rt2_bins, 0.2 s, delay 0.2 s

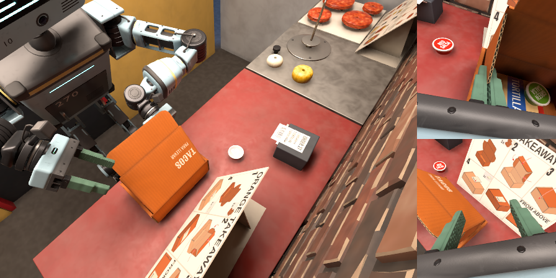R 622 -132 1097, 62 47 -64, 77 -54 34, 70. L 581 103 918, 92 4 -40, 6 -100 4, 2. Base. Camera 942 -113 1543, -39 38 -84, 75 66 -5

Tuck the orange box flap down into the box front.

0 129 149 126 114 140 151 92 128 128 128 128 128 128 255 128 128 128
